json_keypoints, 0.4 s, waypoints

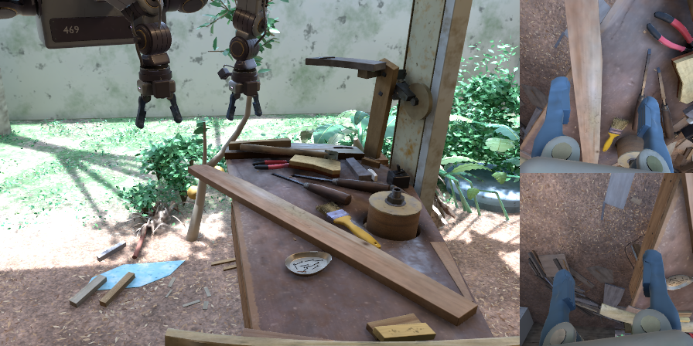R 309 37 265, 0 0 -100, 0 100 0, 72. L 200 309 213, 0 0 -100, 0 100 0, 72. Base. Camera 1275 -254 585, -79 45 -41, 49 87 2
{"right": {"points": [309.1, 36.9, 385.3, 309.3, -9.1, 265.3, 309.2, 82.9, 265.3]}, "left": {"points": [200.4, 309.0, 333.3, 200.4, 355.0, 213.3, 200.4, 263.0, 213.3]}, "base": [0.0, 0.0, 0.000]}

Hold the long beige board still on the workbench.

{"right": {"points": [308.9, 36.8, 280.2, 309.1, -9.1, 160.2, 309.0, 82.9, 160.2]}, "left": {"points": [200.0, 308.7, 228.3, 200.1, 354.7, 108.3, 200.1, 262.7, 108.3]}, "base": [0.3, 0.1, 0.000]}
